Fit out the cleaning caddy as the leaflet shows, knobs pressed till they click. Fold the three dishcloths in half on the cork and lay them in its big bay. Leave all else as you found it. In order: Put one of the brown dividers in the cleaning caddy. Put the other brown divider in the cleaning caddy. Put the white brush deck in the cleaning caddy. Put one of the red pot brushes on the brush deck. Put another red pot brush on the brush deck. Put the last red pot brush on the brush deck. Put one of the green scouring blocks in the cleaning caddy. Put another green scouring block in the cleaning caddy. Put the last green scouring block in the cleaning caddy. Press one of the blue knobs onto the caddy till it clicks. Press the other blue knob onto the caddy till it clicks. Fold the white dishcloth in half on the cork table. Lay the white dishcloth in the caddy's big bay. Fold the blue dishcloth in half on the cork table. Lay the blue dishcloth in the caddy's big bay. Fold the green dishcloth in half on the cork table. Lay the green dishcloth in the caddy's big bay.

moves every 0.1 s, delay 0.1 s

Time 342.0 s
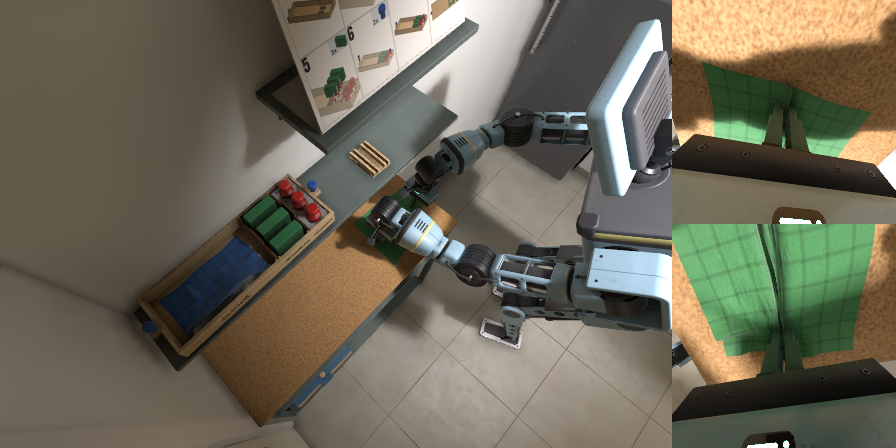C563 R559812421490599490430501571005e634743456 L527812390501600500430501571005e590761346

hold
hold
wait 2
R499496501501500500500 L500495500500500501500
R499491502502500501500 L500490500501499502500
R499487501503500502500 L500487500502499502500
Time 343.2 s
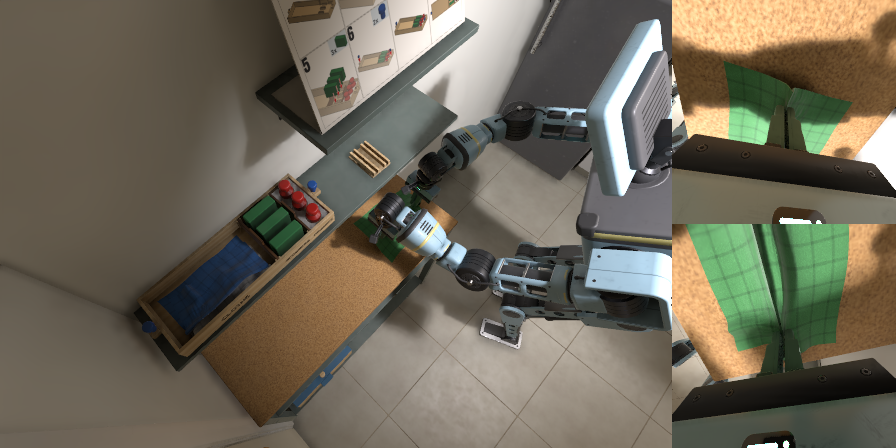C563 R558803422484599497430491571005e634737460 L527802391494600506430492571002e591764343

R497480503508500507500 L497480502508500508500
R497480503508500508500 L496480502508500508500
R497480503508500508500 L496480503508500508500
R496480503508500508500 L497480504509500508500
R496480503509500507500 L497480503509500508500
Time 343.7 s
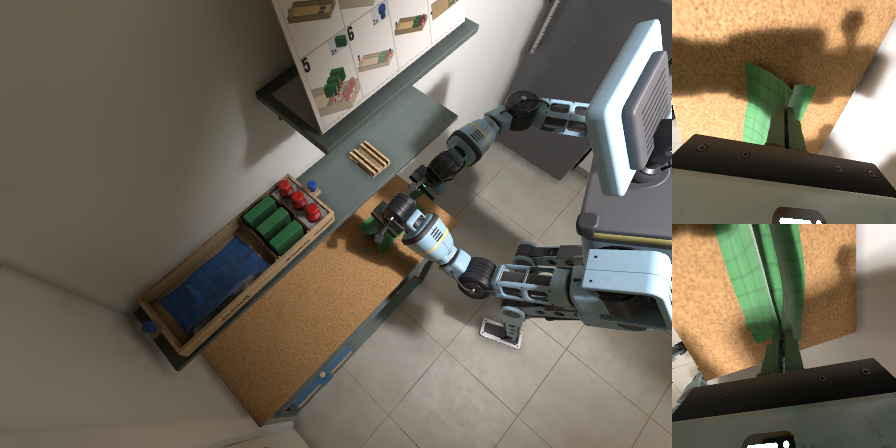C563 R556792424470595511433471568004e634730463 L526791393479596521433471568002e593770338

R497480503509500508500 L497480503508500508500
R497479503508500508500 L496480503508500508500
R498481503508500507500 L497482503508500508500
R498488502505500505500 L498488501
hold
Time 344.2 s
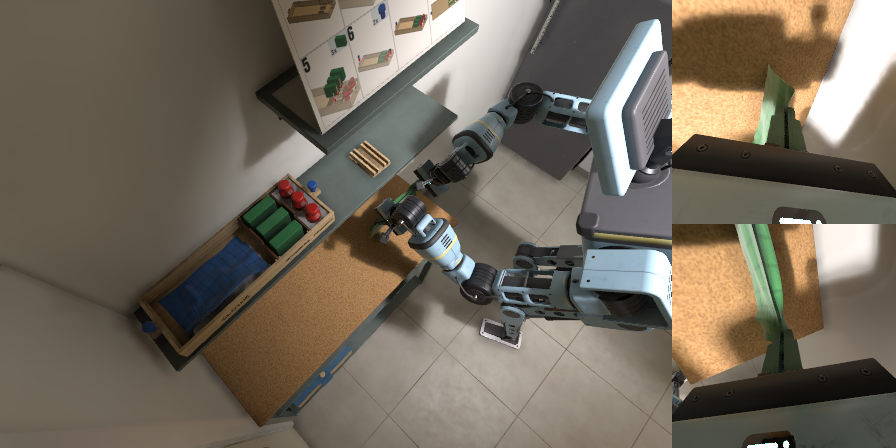C563 R555782425458588524438453563003e634725464 L524782394467588533438453563002e595773335

hold
R500500500
hold
hold
hold
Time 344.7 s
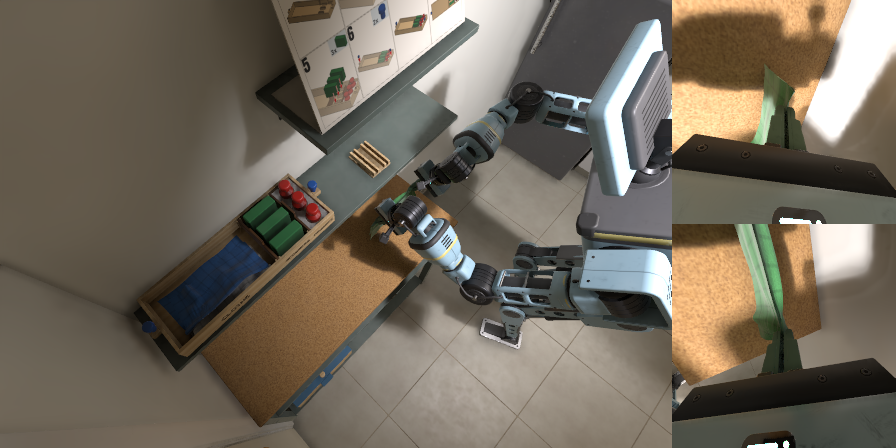C563 R555782425458587524438453563003e634725464 L524782394467589533438454563002e594772335

hold
hold
hold
hold
hold
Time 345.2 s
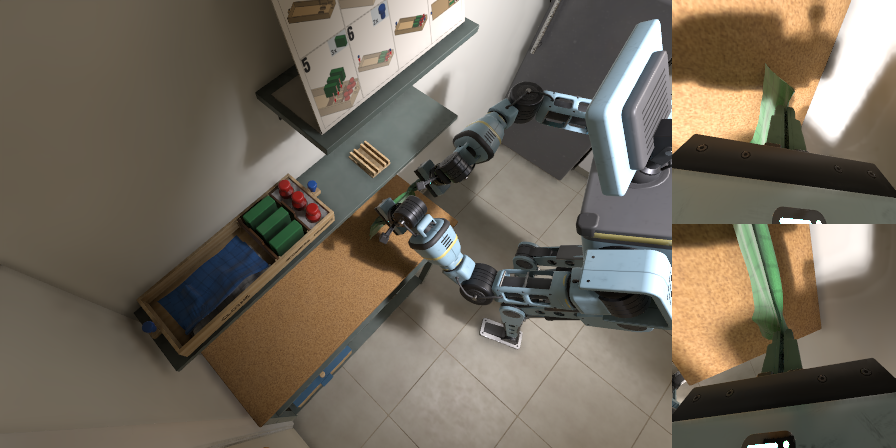C563 R555782425458587524438453563003e634725464 L524782394467589533438454563002e594772335

hold
hold
hold
hold
hold
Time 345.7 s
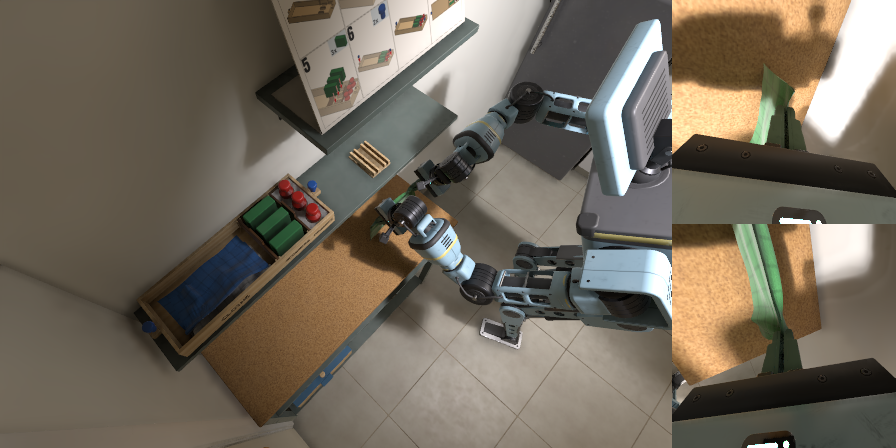C563 R555782425458587524438453563003e634725464 L524782394467589533438454563002e594772335

hold
hold
hold
hold
hold
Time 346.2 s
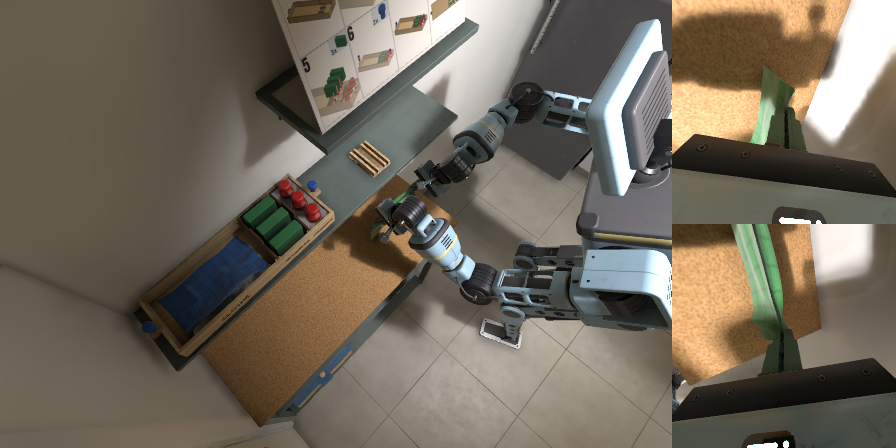C563 R555782425458587524438453563003e634725464 L524782394467589533438454563002e594772335

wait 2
R502505498501500501500 L501505499502500502500
R503509496502500502500 L503510497503500503500
R504512495503500502500 L504513496503500503500
R504511495503500503500 L504511496503500503500
R506512493503500503500 L506511494503500503500
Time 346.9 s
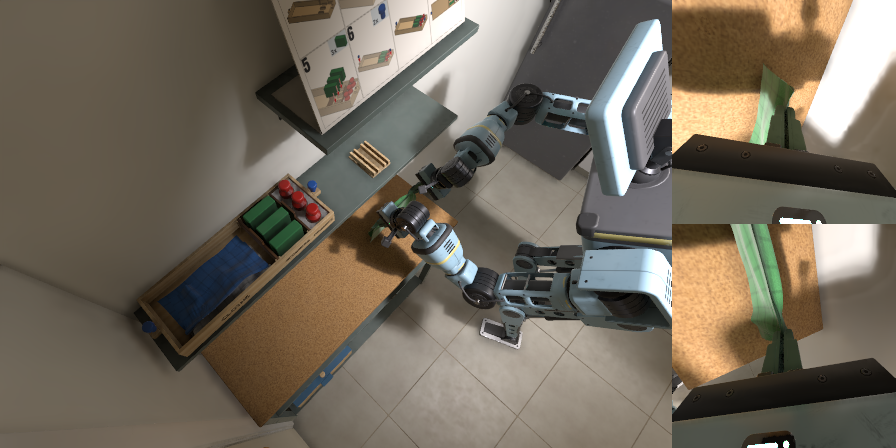C563 R556786424455586526439449561003e634727463 L525786393464586536439449561002e599778332

R508512491503500503500 L508512491503500503500e515516491
R508512491503500503500 L508512490503500503500
R508512491503500503500 L509512491503500503500
R509512491503500503500 L508512491502499503500
R509512490503500502500 L508513491502500503500
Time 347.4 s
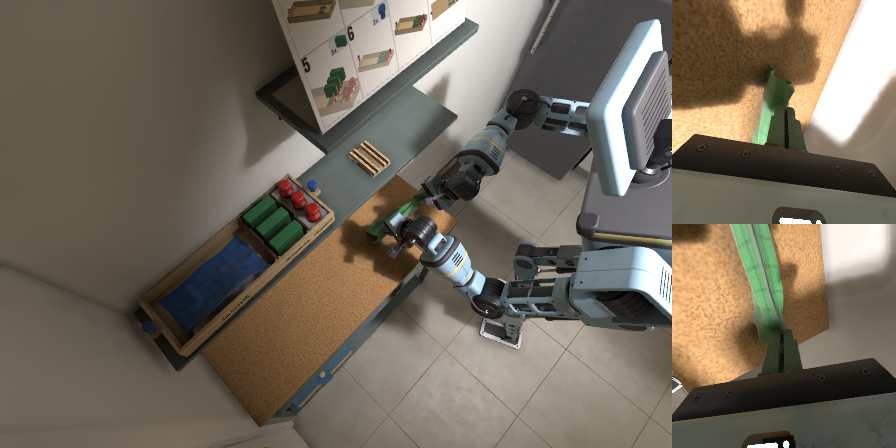C563 R560792419451581531442443558003e634731461 L530792389460582541442442558002e607786326

R508512491503500503500 L508512491503500503500
R509512491503500503500 L509512490503500503500
R509512491503500503500 L509512490503500503500
R509512490503500503500 L509512491503500503500
R509512490503500503500 L509512491503500503500
